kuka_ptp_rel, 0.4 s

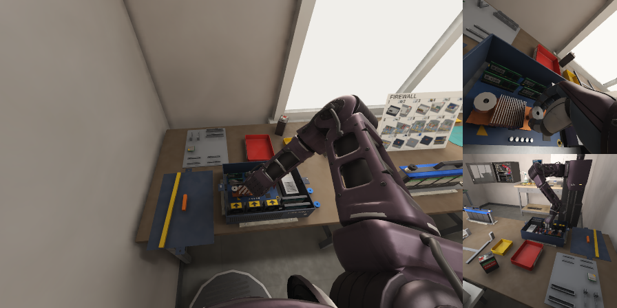R joints 97 30 -148 116 33 -67 146, 446 -186 61, -1 0 -100, 86 -52 -1, 18, tips 13 24 104, 20 55 105, 5 54 105, -8 33 51, -18 33 46. Torso joints 750. Base. Head -12 48. Camera 128 -19 650, 65 -14 -74, -21 -98 0

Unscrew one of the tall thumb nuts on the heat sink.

PTP_REL {A1 0.64, A2 15.46, A3 0.23, A4 -2.73, A5 -23.69, A6 31.61, A7 -36.94}
GRIP(3.5)
SET_thumb({thumb_x -0.9, thumb_y 0.3, thumb_z 0.0})
SET_index({index_x -0.2, index_y -1.4, index_z -0.7})
SET_middle({middle_x 0.0, middle_y -1.2, middle_z -1.0})
SET_ring({ring_x 0.1, ring_y 0.5, ring_z -2.3})
SET_little({little_x 0.1, little_y 0.6, little_z -2.6})
